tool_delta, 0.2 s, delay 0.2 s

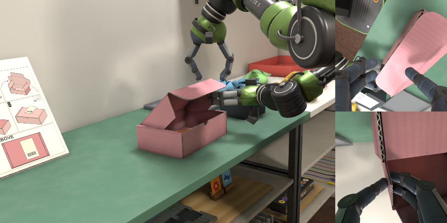R 119 255 1100, -92 7 38, -38 -1 -92, 0, tips 0 -13 144, 12 4 145, -12 6 145. L 105 169 994, 4 99 14, -98 2 18, 47, tips 0 33 145, 12 -31 147, -12 -31 147. Base. Camera 1189, -1 26 97, 100 6 0

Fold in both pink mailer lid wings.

R501500501500500500499t500503500i500495498m500500500 L459535499523522531509t500504500i500495500m500495500 B500500500
